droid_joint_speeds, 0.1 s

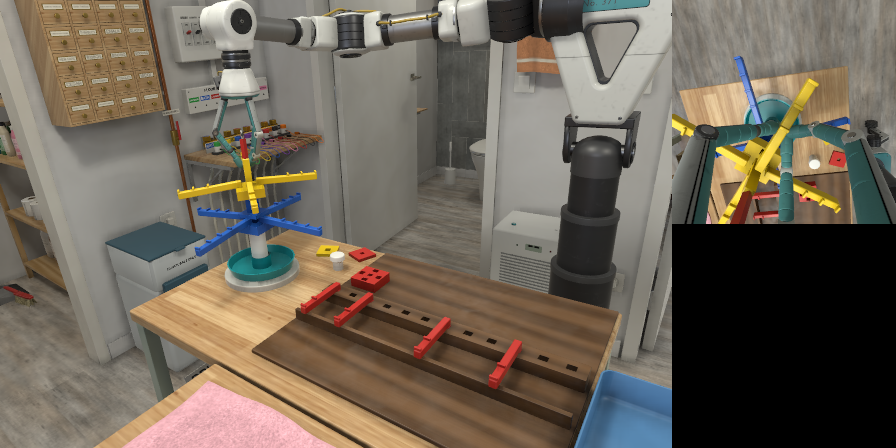R joints 68 80 -59 71 -99 96 28, 480 -624 1092, 3 -4 -100, -79 62 -4, 6, tips 0 -13 198, 4 6 196, -4 6 197. Torso joints 475. Base. Camera 1140 169 1339, -71 -59 -38, -61 79 -7

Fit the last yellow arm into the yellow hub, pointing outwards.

[-0.05, 0.02, -0.01, 0.04, 0.03, -0.05, 0.02, 0.85, 0.000, 0.000, 0.000, 0.000, 0.000, 0.000, 0.000, 0.000, 0.000, 0.000, 0.000, 0.000, 0.00]
